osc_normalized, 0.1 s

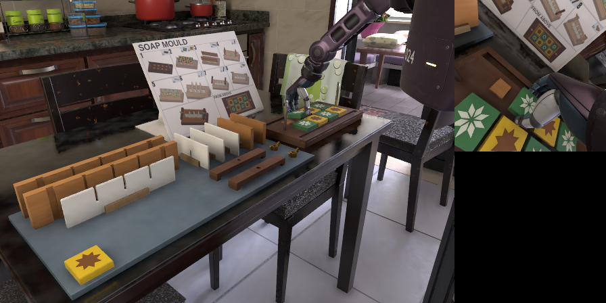R 174 -616 804, -15 18 -97, 74 -63 -23, 49, tips 14 9 105, 17 70 105, 3 70 105, -10 69 103, -23 65 92. Base. Camera 349 471 1166, 4 -91 -42, -100 -4 -1

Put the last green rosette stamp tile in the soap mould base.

[0.000, 0.000, 0.000, 0.000, 0.000, 0.000, -0.31, 0.000, -0.016, 0.001, 0.000, 0.014, 0.000, 0.000, 0.014, 0.001, 0.000, 0.019, 0.000, 0.000, 0.013, 0.000, 0.000, 0.000, 0.000]
